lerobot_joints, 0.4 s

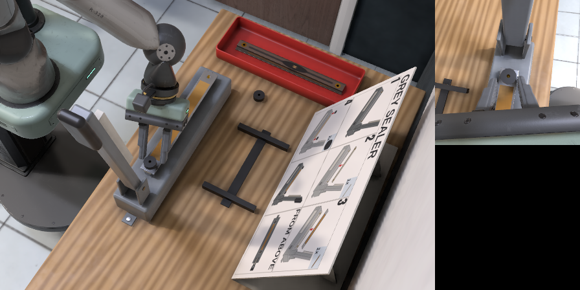R joints 37 12 45 118 -50 60 -69, 476 -94 93, 13 -53 -83, -97 -25 0, 32. Torso joints 346. Camera 838 -514 1097, -23 43 -87, 88 47 0
{"j1.pos": 36.7, "j2.pos": 12.1, "j3.pos": 44.7, "j4.pos": 118.0, "j5.pos": -50.0, "j6.pos": 60.2, "j7.pos": -68.5, "grip.pos": 29, "t1.pos": 346.5}

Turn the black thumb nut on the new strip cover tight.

{"j1.pos": 37.5, "j2.pos": 11.1, "j3.pos": 44.8, "j4.pos": 119.0, "j5.pos": -49.7, "j6.pos": 58.6, "j7.pos": -70.0, "grip.pos": 29, "t1.pos": 346.5}
